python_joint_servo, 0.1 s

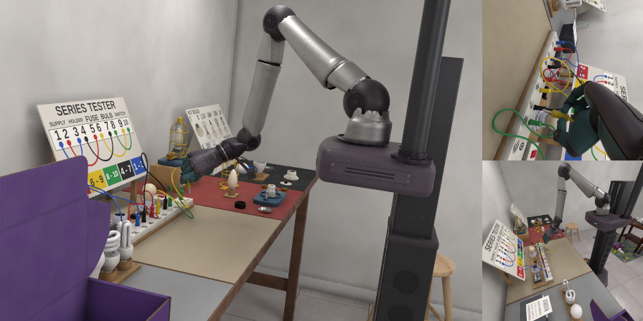R joints 24 58 2 111 -60 -52 -47, 563 -58 118, 70 -16 -70, 29 96 6, 1, tips 18 35 106, 19 57 108, 7 45 62, -10 43 56, -22 42 51. Torso joints 810. Base. Camera 14 1291 506, 26 -94 -21, -95 -29 9
arm.servo_j([0.420, 1.014, 0.035, 1.945, -1.045, -0.902, -0.825])
arm.gripper.move(0.001)
arm.move_thumb(0.018, 0.035, 0.106)
arm.move_index(0.019, 0.057, 0.108)
arm.move_middle(0.007, 0.045, 0.062)
arm.move_ring(-0.010, 0.043, 0.056)
arm.move_little(-0.022, 0.042, 0.051)
torso.move(0.810)
base.move(0.000, 0.000, 0.000)

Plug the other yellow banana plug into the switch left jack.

arm.servo_j([0.451, 1.104, 0.006, 1.870, -1.025, -1.043, -1.017])
arm.gripper.move(0.000)
arm.move_thumb(0.019, 0.040, 0.103)
arm.move_index(0.020, 0.052, 0.105)
arm.move_little(-0.021, 0.042, 0.051)
